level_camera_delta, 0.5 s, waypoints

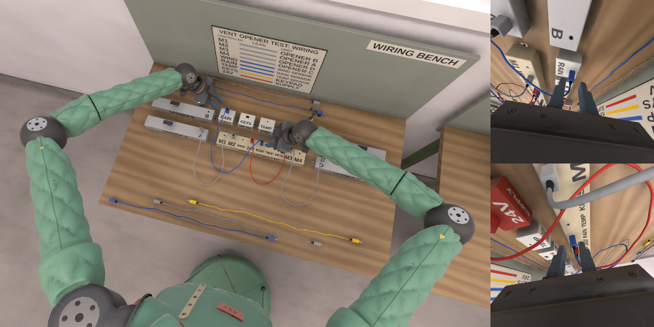R 95 1170 429, -53 83 14, -25 0 -97, 25. L -114 1168 596, 54 83 -14, 25 0 97, 25. Base. Camera 1265, 0 96 28, 100 0 0

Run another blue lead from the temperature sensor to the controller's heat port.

R526445524488499454500 L464443535512500546500 B500500500
